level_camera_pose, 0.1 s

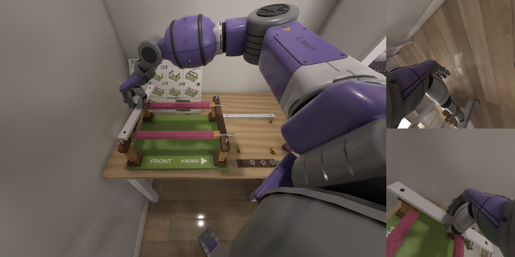R -218 332 402, 0 100 -1, -100 0 9, 22, tips 15 25 124, 24 62 126, 7 63 126, -11 43 56. L -11 842 -447, 92 40 -7, 33 -64 69, 96, tips 15 12 123, 21 -106 124, 4 -106 125, -13 -107 122. Base. Head -40 50. Camera 1325, 0 76 65, 100 0 0
R445583350500600499400500509022t500500500i500500500m500500500r500500500 L497711138592540493533436569096t500500500i500500500m500500500r500500500 B500500500 E500500

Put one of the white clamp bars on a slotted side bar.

R437586350500600499400500501008t502522493i499488496m499489496 L497710138592540493533436569096
